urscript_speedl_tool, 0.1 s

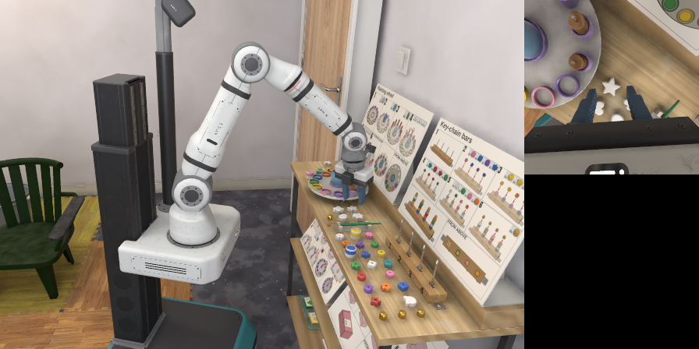R 310 604 1187, 14 98 15, 73 0 -68, 44. Base. Camera 655, 1 41 91, 100 -2 0

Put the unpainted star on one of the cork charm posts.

speedl(in_tool([-0.006, 0.003, 0.036, 0.02, -0.01, -0.09]), a=5)
rq_move(153)
set_base([0.000, 0.000, 0.00])
